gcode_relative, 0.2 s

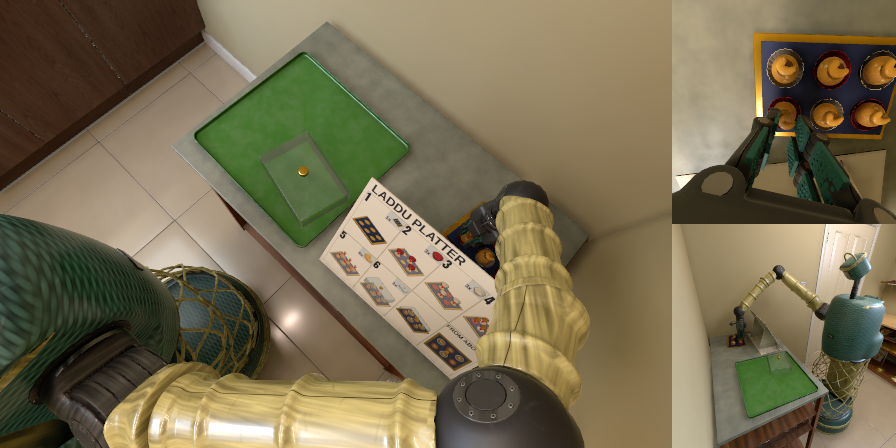R 737 -519 73, 1 0 -100, -48 -88 -1, 22. Base. Camera 327 -379 930, 25 15 -96, 63 -78 4

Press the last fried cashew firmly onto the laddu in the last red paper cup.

G91 G1 X1.3 Y1.3 Z-7.2 A0.0 B0.0 C0.0 S15.8
